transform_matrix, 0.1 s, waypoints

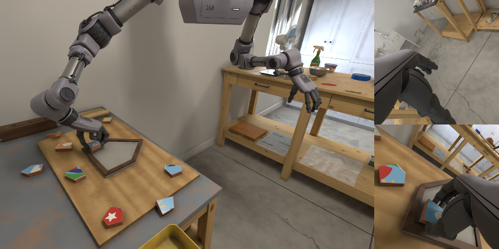R 169 -575 54, 0 0 -100, -25 97 0, 37, tips 15 21 124, 23 73 125, 5 72 125, -12 42 56, -28 40 51. L 306 321 161, -2 19 -98, -100 -2 1, 96, tips 15 12 123, 26 -105 124, 5 -106 125, -16 -106 122, -40 -102 103. Base. Camera 905 -487 485, -82 34 -46, 37 93 3
right matrix: -0.967 -0.254 -0.002 0.169 -0.254 0.967 0.001 -0.575 0.001 0.002 -1.000 0.054; gripper: 0.037; thumb: 0.015 0.021 0.124; index: 0.023 0.073 0.125; middle: 0.005 0.072 0.125; ring: -0.012 0.042 0.056; little: -0.028 0.040 0.051
left matrix: 0.020 -1.000 -0.015 0.306 -0.981 -0.023 0.192 0.321 -0.192 0.011 -0.981 0.161; gripper: 0.096; thumb: 0.015 0.012 0.123; index: 0.026 -0.105 0.124; middle: 0.005 -0.106 0.125; ring: -0.016 -0.106 0.122; little: -0.040 -0.102 0.103
base: 0.000 0.000 0.000

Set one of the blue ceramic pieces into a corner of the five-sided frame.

right matrix: -0.963 -0.271 -0.002 0.165 -0.271 0.963 0.001 -0.577 0.001 0.002 -1.000 0.054; gripper: 0.023; thumb: 0.016 0.032 0.122; index: 0.022 0.067 0.124; middle: 0.005 0.067 0.124; little: -0.027 0.040 0.051
left matrix: 0.020 -1.000 -0.016 0.306 -0.982 -0.022 0.189 0.321 -0.189 0.012 -0.982 0.161
base: 0.000 0.000 0.001
